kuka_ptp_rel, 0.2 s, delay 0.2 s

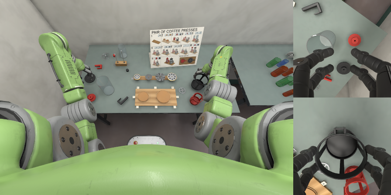R joints 25 24 42 20 147 105 -113, 574 -424 114, 0 0 -100, -57 -82 0, 87, tips 18 -54 147, 18 50 147, -18 50 147, -18 -53 146. L joints 24 -9 79 44 117 151 33, 482 375 260, 0 1 -100, -50 87 1, 31, tips 19 24 147, 18 -23 147, -18 -24 147, -18 24 146. Torso joints 824. Base. Head 0 66. Camera 95 -1 847, 40 0 -91, 0 -100 0

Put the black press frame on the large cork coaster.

R: PTP_REL {A1 -4.80, A2 -10.30, A3 7.42, A4 6.54, A5 -3.18, A6 5.64, A7 11.01}
R: GRIP(72.2)
L: PTP_REL {A1 -0.10, A2 0.12, A3 -0.09, A4 -0.05, A5 -0.03, A6 -0.01, A7 0.09}
L: GRIP(31.6)
